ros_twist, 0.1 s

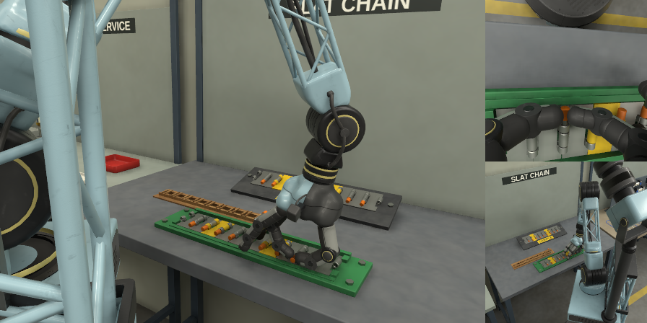R 238 -433 23, 13 16 -98, 68 71 20, 3, tips 0 -15 158, 30 94 176, 0 11 160, -30 95 176. Camera -375 -205 394, 95 -19 -26, -19 -98 2

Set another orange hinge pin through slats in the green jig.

twist: {linear: {x: 0.000, y: 0.000, z: 0.000}, angular: {x: 0.00, y: 0.00, z: 0.00}}
gripper: {position: 0.005}
thumb: {thumb_x: 0.000, thumb_y: 0.000, thumb_z: 0.000}
index: {index_x: 0.000, index_y: 0.000, index_z: 0.000}
middle: {middle_x: 0.000, middle_y: 0.000, middle_z: 0.000}
ring: {ring_x: 0.000, ring_y: 0.000, ring_z: 0.000}
